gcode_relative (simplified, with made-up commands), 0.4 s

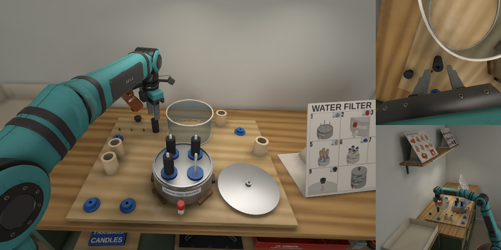R 755 -346 112, 0 0 -100, -91 -42 0, 42. Camera 65 -326 573, 77 -19 -61, -23 -97 1

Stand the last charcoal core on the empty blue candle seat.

G91 G1 X0.8 Y-0.4 Z-8.8
